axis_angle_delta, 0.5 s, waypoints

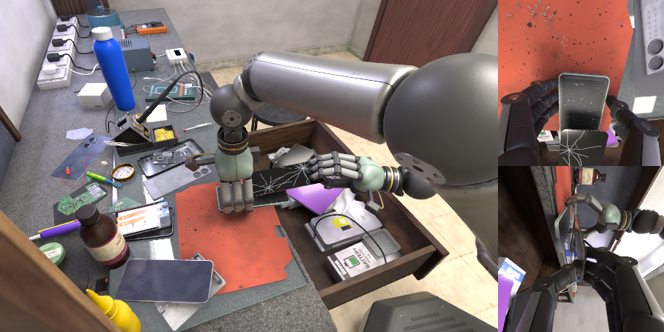R 385 434 55, 31 95 -2, -13 6 99, 0, tips 0 -6 145, 23 11 144, 0 10 143, -23 5 147. L 383 627 19, 0 0 -100, 100 0 0, 74, tips 0 49 145, 23 -43 146, 0 -43 146, -23 -43 146. Camera -27 682 514, 70 -15 -70, -19 -98 2

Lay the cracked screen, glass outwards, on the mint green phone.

right position: -0.2 3.5 -1.4; rotation: 0.59 -0.32 0.74 0.6; gripper: 0.0; thumb: 0.0 1.4 -0.7; index: 0.0 -1.2 -0.6; middle: 0.0 -0.6 -0.3; ring: 0.0 -1.8 -1.0
left position: 0.0 0.0 -0.2; rotation: -0.13 -0.82 0.56 0.3; gripper: 7.2; thumb: 0.0 -0.1 0.0; index: 0.0 0.1 0.1; middle: 0.0 0.1 0.1; ring: 0.0 0.2 0.1
